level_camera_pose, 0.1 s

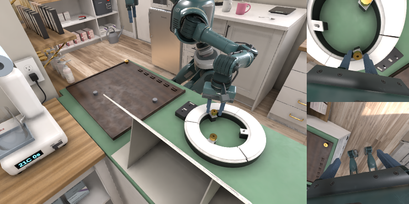R -154 326 1251, 0 100 0, 11 0 99, 110. L 221 504 516, 0 100 -1, -93 0 36, 36. Base. Camera 559, -3 65 76, 100 5 0
R461581563500600500511500599110 L555626379500600499407500536036 B500500500

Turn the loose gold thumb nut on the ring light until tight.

L555626379500600499401500485036
